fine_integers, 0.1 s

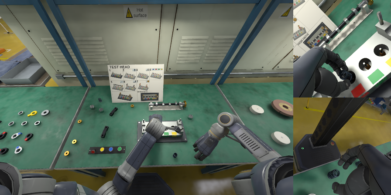R 263 -303 63, 0 0 -100, -65 76 0, 38, tips 15 20 124, 23 74 125, 6 73 125, -10 40 66, -21 39 60. L 418 -76 73, 0 0 -100, -99 16 0, 14, tips 15 -32 124, 24 -63 125, 6 -60 124, -10 -43 57, -22 -42 52. Base. Camera 110 -4 709, 66 -1 -75, -2 -100 0
26298,-30318,6261,10835,-29480,-5,3828,1517,2003,12413,2340,7357,12526,603,7306,12493,-981,4007,6610,-2095,3939,5953,41823,-7644,7337,20301,-23955,-46,1447,1520,-3189,12425,2422,-6287,12534,591,-5986,12407,-1025,-4287,5669,-2157,-4187,5156,0,0,0

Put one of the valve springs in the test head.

26301,-30321,6260,10835,-29478,-1,3845,1531,1986,12413,2337,7364,12524,600,7313,12489,-966,4014,6654,-2063,3942,5959,41817,-7631,6777,20297,-23959,-52,0,1615,-3821,12278,2336,-5857,12419,590,-5782,12341,-1036,-4294,5663,-2110,-4185,5163,-21,24,0
